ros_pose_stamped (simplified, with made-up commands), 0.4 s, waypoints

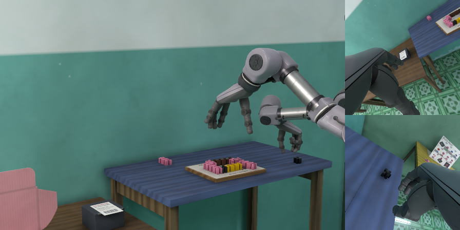R 385 -421 82, 0 0 -100, -68 -74 0, 35, tips 15 22 124, 23 72 125, 5 71 125, -11 40 66, -27 38 60. L 393 287 310, 2 2 -100, -95 32 -1, 96, tips 15 12 123, 26 -105 124, 5 -106 125, -16 -106 122, -40 -102 103. Base. Camera -82 1702 611, 42 -89 -18, -90 -43 -1
right_pose: {position: {x: 0.3851, y: -0.4215, z: 0.0817}, orientation: {x: -0.932, y: 0.363, z: -0.002, w: 0.000}}
right_gripper: {position: 0.0346}
right_thumb: {thumb_x: 0.0151, thumb_y: 0.0220, thumb_z: 0.1244}
right_index: {index_x: 0.0227, index_y: 0.0717, index_z: 0.1253}
right_middle: {middle_x: 0.0050, middle_y: 0.0713, middle_z: 0.1250}
right_ring: {ring_x: -0.0113, ring_y: 0.0404, ring_z: 0.0658}
right_little: {little_x: -0.0271, little_y: 0.0377, little_z: 0.0596}
left_pose: {position: {x: 0.3929, y: 0.2871, z: 0.3100}, orientation: {x: -0.584, y: 0.812, z: 0.003, w: 0.012}}
left_gripper: {position: 0.0960}
left_thumb: {thumb_x: 0.0150, thumb_y: 0.0120, thumb_z: 0.1231}
left_index: {index_x: 0.0259, index_y: -0.1054, index_z: 0.1244}
left_middle: {middle_x: 0.0050, middle_y: -0.1062, middle_z: 0.1253}
left_ring: {ring_x: -0.0161, ring_y: -0.1063, ring_z: 0.1217}
left_little: {little_x: -0.0397, little_y: -0.1020, little_z: 0.1032}
base: {forward: 0.0000, left: 0.0000, turn_left: 0.000}

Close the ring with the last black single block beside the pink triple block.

right_pose: {position: {x: 0.3710, y: -0.5204, z: 0.0650}, orientation: {x: -0.939, y: 0.343, z: 0.000, w: 0.001}}
right_gripper: {position: 0.0351}
right_thumb: {thumb_x: 0.0153, thumb_y: 0.0220, thumb_z: 0.1240}
right_index: {index_x: 0.0230, index_y: 0.0724, index_z: 0.1252}
right_middle: {middle_x: 0.0050, middle_y: 0.0715, middle_z: 0.1249}
right_ring: {ring_x: -0.0116, ring_y: 0.0407, ring_z: 0.0655}
right_little: {little_x: -0.0273, little_y: 0.0377, little_z: 0.0597}
left_pose: {position: {x: 0.3929, y: 0.2872, z: 0.3100}, orientation: {x: -0.584, y: 0.812, z: 0.003, w: 0.013}}
base: {forward: 0.0000, left: 0.0002, turn_left: 0.000}
